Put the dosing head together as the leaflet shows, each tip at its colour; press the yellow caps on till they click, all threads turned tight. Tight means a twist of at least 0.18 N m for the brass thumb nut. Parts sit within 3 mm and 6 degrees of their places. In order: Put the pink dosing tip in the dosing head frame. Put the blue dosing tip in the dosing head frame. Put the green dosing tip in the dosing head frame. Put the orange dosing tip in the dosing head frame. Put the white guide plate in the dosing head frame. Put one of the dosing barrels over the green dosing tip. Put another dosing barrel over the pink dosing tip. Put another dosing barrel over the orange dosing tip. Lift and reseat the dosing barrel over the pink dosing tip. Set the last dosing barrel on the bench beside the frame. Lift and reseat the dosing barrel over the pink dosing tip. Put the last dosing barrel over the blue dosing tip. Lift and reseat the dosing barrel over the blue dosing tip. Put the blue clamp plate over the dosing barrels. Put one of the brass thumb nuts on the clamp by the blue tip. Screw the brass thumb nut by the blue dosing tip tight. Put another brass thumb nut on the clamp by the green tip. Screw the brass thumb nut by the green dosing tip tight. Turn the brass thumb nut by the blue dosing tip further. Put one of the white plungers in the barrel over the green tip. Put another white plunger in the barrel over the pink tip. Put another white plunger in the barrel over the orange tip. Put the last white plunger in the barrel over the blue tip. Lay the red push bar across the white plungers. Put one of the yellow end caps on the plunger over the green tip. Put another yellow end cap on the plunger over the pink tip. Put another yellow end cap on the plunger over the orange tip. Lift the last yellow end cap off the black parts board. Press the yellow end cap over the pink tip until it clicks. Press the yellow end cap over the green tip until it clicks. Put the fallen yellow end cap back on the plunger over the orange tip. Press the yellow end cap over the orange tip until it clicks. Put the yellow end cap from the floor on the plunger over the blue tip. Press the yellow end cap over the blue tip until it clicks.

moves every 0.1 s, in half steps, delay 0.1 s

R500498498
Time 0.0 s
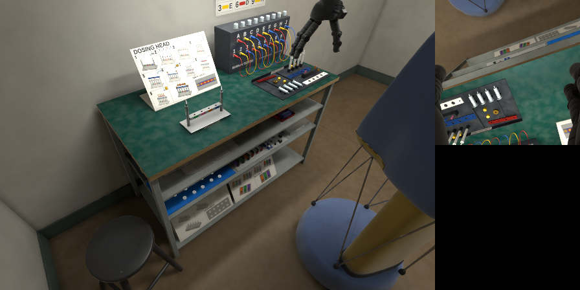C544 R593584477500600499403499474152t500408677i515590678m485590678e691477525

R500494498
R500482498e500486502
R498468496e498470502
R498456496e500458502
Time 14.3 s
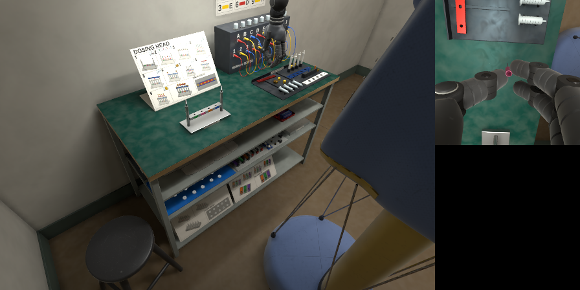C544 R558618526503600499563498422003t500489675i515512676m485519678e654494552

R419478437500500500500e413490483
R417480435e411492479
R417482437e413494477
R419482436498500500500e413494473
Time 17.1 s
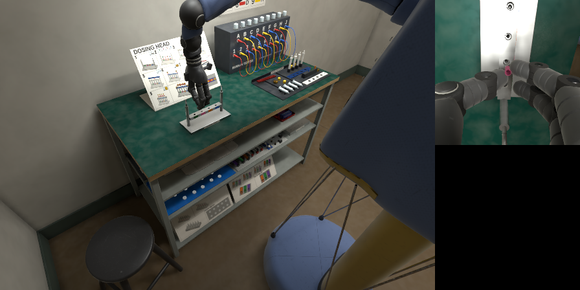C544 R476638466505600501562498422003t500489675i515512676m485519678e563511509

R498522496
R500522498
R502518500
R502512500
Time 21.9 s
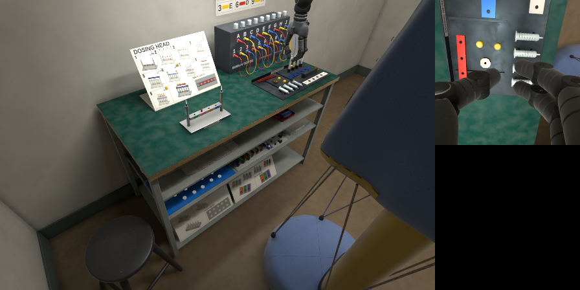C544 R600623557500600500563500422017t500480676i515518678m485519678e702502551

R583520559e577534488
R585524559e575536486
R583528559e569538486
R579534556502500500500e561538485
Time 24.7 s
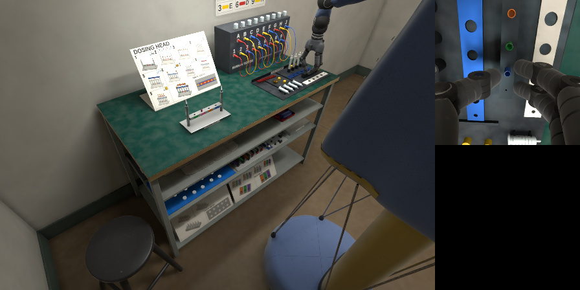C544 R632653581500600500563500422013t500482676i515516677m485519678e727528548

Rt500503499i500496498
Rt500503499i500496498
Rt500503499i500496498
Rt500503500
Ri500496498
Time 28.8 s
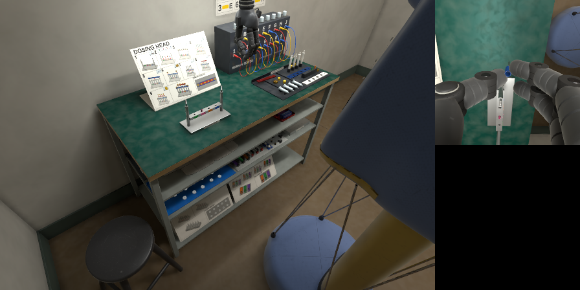C544 R522599501505600498562496422004t500488676i515511675m485519678e617477534

R419530437
R423538438
R425546442
R429554446500500500500e416542467
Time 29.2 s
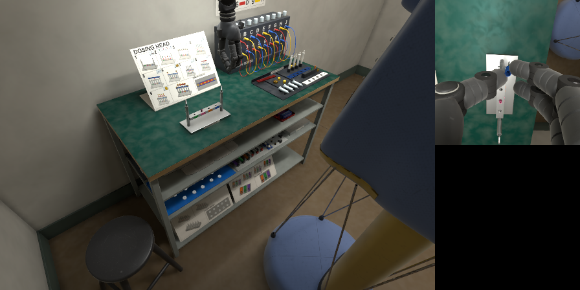C544 R505608488505600498562495422004t500488676i515511675m485519678e597484527

R437568450
R448578459
R465584474
R481586485e464572504
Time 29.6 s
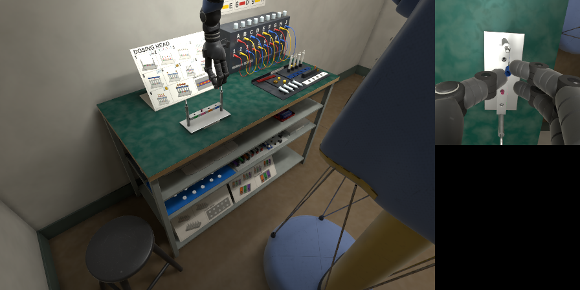C544 R493625479506600498562494422004t500488676i515511675m485519678e581496521

R494568492e479564511
R500546496
R502520498
hold
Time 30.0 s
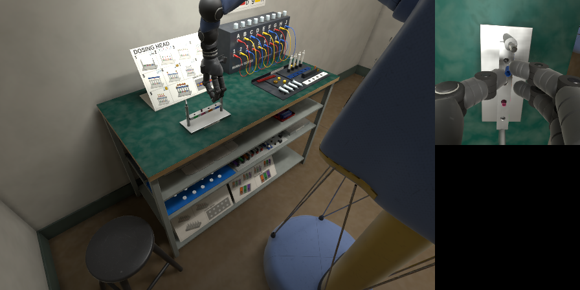C544 R492637479505600498562495422004t500488676i515511675m485519678e578505522

hold
hold
R498508498506500504500
R500516496510500507500
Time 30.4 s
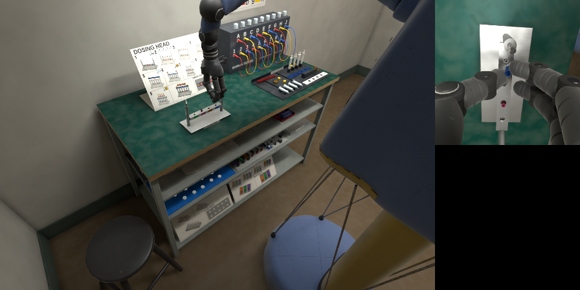C544 R492637479504600499562497422004t500488676i515511675m485519678e578505522

R500520496508500504500
R500520496
R500522496
R500520498
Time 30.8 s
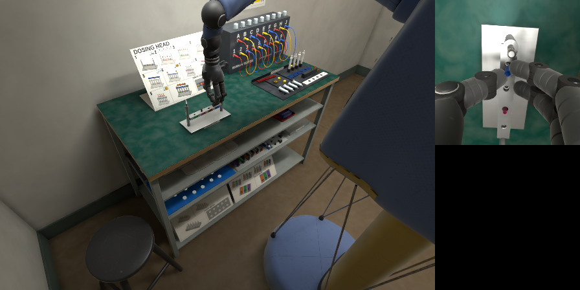C544 R492642479502600503562501422003t500489676i515510675m485519678e577508522

R500514498i500497499
R500506498i500497500
Ri500497500
Rt500501500i500497499
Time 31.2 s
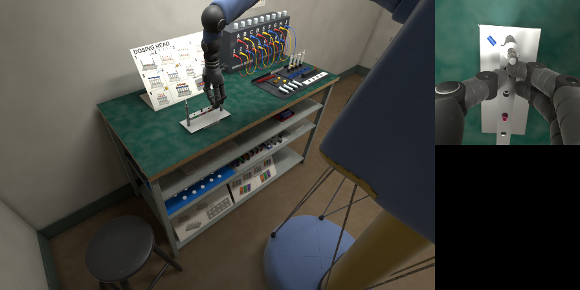C544 R492645479502600503562501422001t500490676i515507674m485519678e576509522

Ri500497499
Rt500502500i500497499
R500488498i500497499
R500474498i500497499
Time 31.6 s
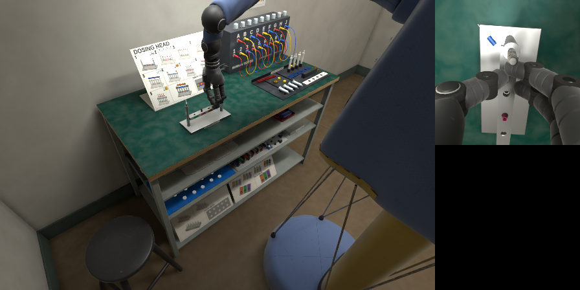C544 R492644479502600503562501422000t500490676i515505673m485519678e577509523

R500456496
R500438496
R500434498
R500438498
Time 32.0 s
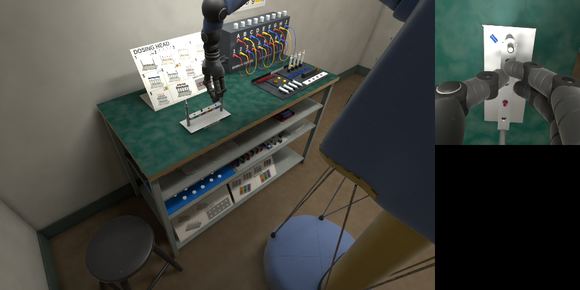C544 R492632479502600503562501422000t500491676i515504673m485519678e580502522

R500462498
R498484498
hold
hold
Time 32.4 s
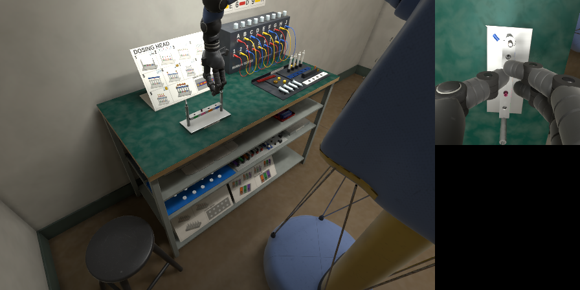C544 R492627479502600503562501422000t500491676i515504673m485519678e581499522

hold
Rt500495502i500505502m500506502
Rt500472508i500528510m500525506
Rt500443508i500560511m500550505
Rt500430499i500569504m500558499
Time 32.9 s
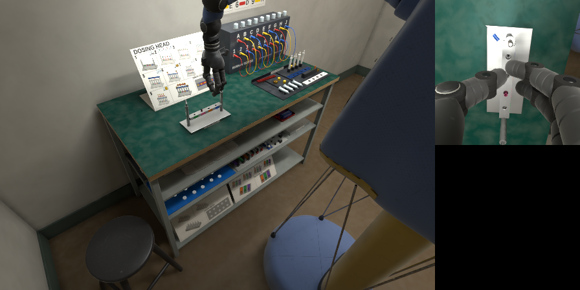C544 R492627479502600503562501422029t500475682i515519680m485534683e581499522

Rt500448493i500560495m500547494
Rt500469492m500527494
Rt500487495m500512496
Rt500494498
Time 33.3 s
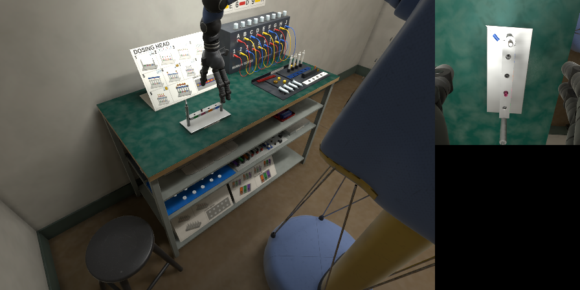C544 R492627479502600503562501422152t500411678i515588679m485588679e581499522

Rt500500499i500500499m500500499
R500494500500492500500t500509500i500491500m500490500e500492496
R502490502500482500500t500512500i500489500m500488500
R504488504500472500500t500511500i500489500m500489500
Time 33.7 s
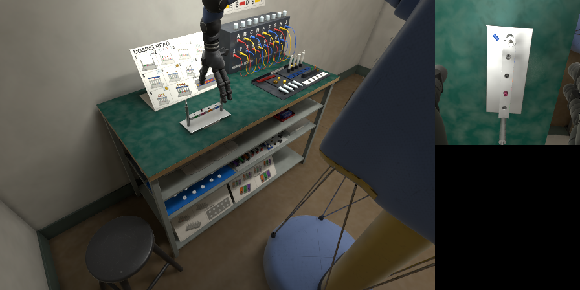C544 R492627479502600503566501424147t500414677i515584679m485584679e581497521

R504488508498466500500t500508499i500490499m500489499
R503488512498464500500t500506499i500490499m500489499
R503490516498464500500t500505500i500490500m500489500
R505494516498462500500t500506500i500488500m500488500
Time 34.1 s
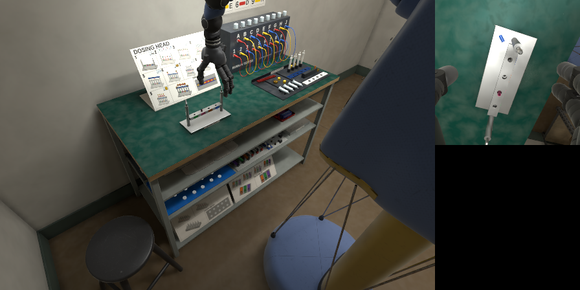C544 R493624482501600502583500444122t500425677i515570678m485569678e584493522

R505498516498462500500t500507500i500488500m500487500
R507500518500464500500t500508500i500489500m500488500e508488500
R507502518500464500500t500509500i500488500m500488500e508486498
R505504516498462500500t500509500i500488500m500488497
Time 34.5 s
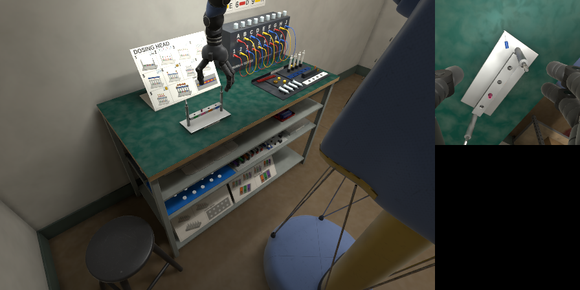C544 R494625486501600501595500470100t500434677i515557678m485555678e586490522

R505510516498462500500t500509500i500488495m500488492
R505514516498462500500t500509500i500488489m500487486
R505518514498462500500t500510500i500487483m500488486
R503522510500462500500t500510499i500489487m500489490
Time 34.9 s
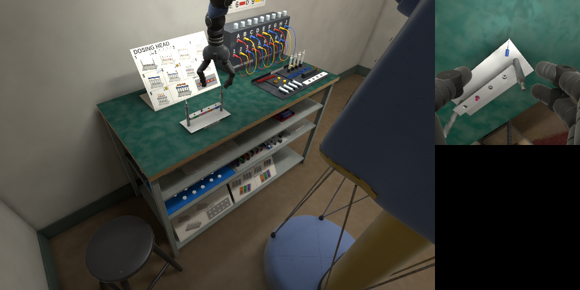C544 R496628491501600500600499500072t500445677i515540671m485538667e587490523

R504528506500462500500t500512491i500490492m500490495
R502532502498464500500t500512486i500492498m500498499
R500536502498464500500t500512484m500496499e486512497
R500540500498466502500t500510490m500498500
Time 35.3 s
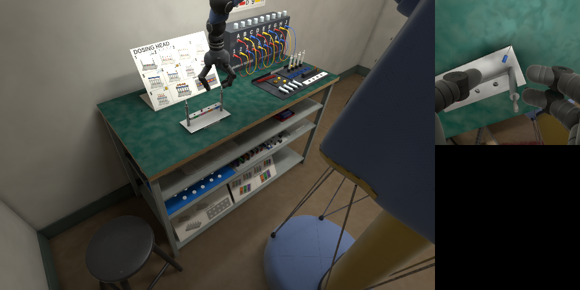C544 R496635492501600499596499529045t500460666i515528660m485529660e585491522

R500542498500472502500t500508495
R500544496500480500500t500507499
R500540496500486500500t500498503i500497499m500497499
R500536496500492500500t500497502i500500499m500499500
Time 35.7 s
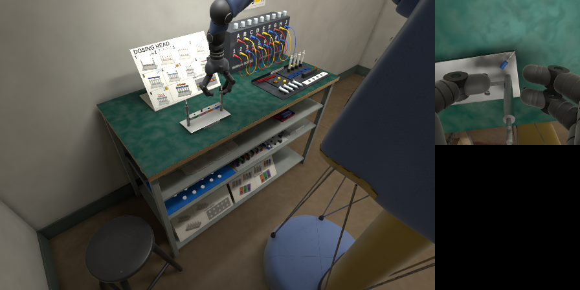C544 R496644493501600498588500547033t500471659i515526660m485527660e582496522

R500526498t500502499i500501500
R500512498
hold
R500500498
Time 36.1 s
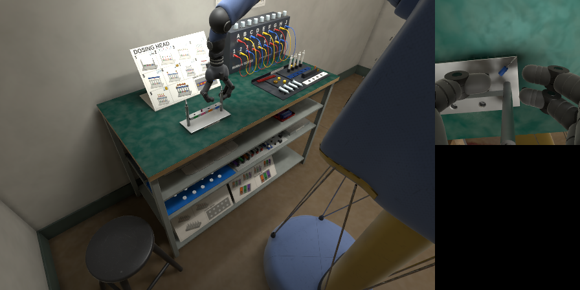C544 R496650493501600498587500549032t500471659i515526660m485525660e581499522

Rt500501500
R500498498
hold
R500502496
R500520496500498500500
